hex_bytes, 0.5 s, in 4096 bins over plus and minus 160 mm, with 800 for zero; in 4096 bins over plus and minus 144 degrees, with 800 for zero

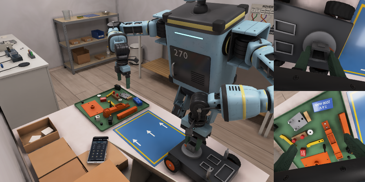R -90 551 1026, 1 100 0, 48 0 -88, 110. L 225 614 580, 1 100 0, -68 0 74, 39. Base. Camera 1517, -1 51 86, 100 2 0

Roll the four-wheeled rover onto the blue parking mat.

80080080080080080000082BC317E27FF8007F7B20800800800
